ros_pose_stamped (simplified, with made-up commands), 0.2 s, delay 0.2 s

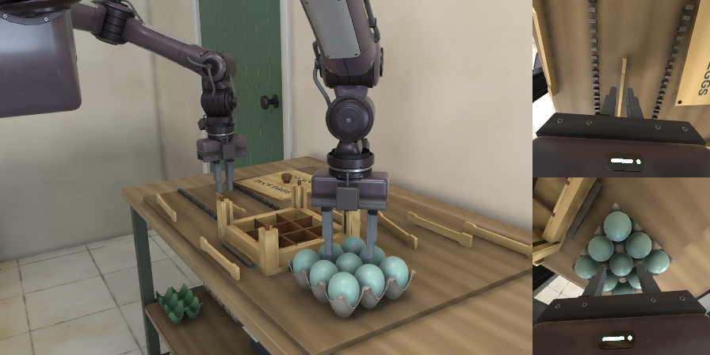R 455 -295 92, 0 0 -100, 68 -73 0, 53. L 486 200 66, 0 0 -100, 100 -6 0, 16. Base. Camera -20 -838 416, 50 82 -28, 85 -52 -3
right_pose: {position: {x: 0.4547, y: -0.2947, z: 0.0916}, orientation: {x: -0.931, y: -0.364, z: 0.001, w: 0.000}}
right_gripper: {position: 0.0529}
left_pose: {position: {x: 0.4856, y: 0.2001, z: 0.0656}, orientation: {x: 0.727, y: 0.687, z: 0.001, w: 0.002}}
left_gripper: {position: 0.0159}
base: {forward: 0.0000, left: 0.0000, turn_left: 0.000}

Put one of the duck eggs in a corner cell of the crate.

right_pose: {position: {x: 0.4556, y: -0.2952, z: 0.0736}, orientation: {x: -0.932, y: -0.364, z: 0.001, w: 0.000}}
left_pose: {position: {x: 0.4858, y: 0.1998, z: 0.0655}, orientation: {x: 0.727, y: 0.686, z: 0.001, w: 0.001}}
